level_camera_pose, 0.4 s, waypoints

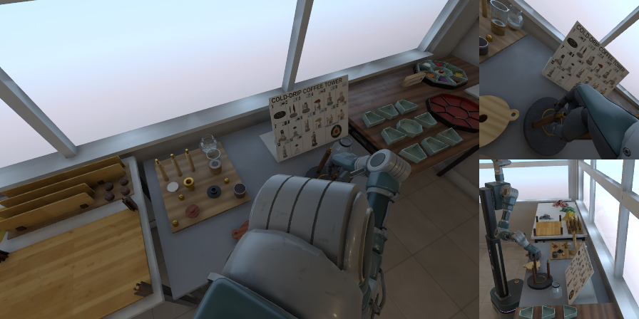R 333 638 406, 0 100 0, -31 0 95, 14, tips 13 25 124, 19 63 126, 7 45 70, -10 42 62, -22 40 56. Base. Head -61 53. Camera 804, 0 80 60, 100 0 0
R583660351500600500469500595014t500500500i500500500m500500500r500500500l500500500 B500500500 E500500

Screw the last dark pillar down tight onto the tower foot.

R583659352500600500468500595000t495515499i506486498m500500499
